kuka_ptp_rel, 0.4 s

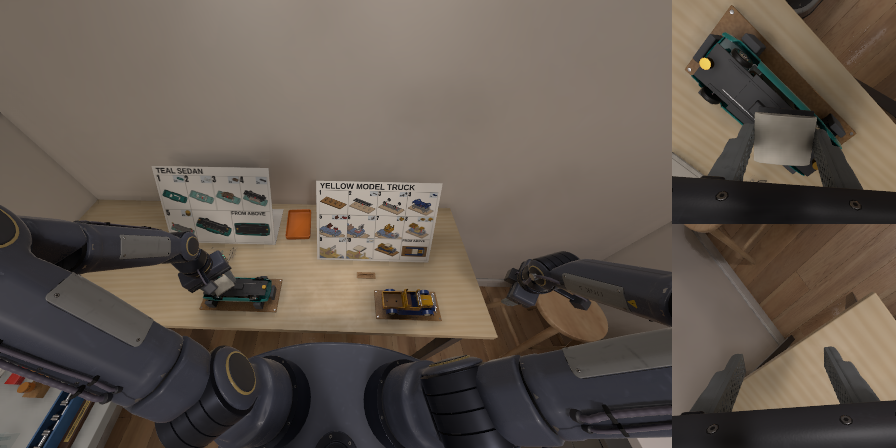R joints 75 20 35 118 109 -27 -42, 335 -506 933, 22 -25 -94, -78 54 -32, 72. L joints 32 17 4 124 -29 30 34, 333 349 929, 6 -5 -100, -63 78 -8, 54. Torso joints 575. Base. Camera 48 1 1583, 63 2 -78, 3 -100 0

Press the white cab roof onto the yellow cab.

R: PTP_REL {A1 0.11, A2 -0.11, A3 0.15, A4 -0.03, A5 0.31, A6 -0.07, A7 -0.28}
L: PTP_REL {A1 -18.32, A2 -0.83, A3 -0.57, A4 10.73, A5 -8.73, A6 -5.24, A7 33.07}
L: GRIP(43.7)
SET_torso({t1 -0.9})
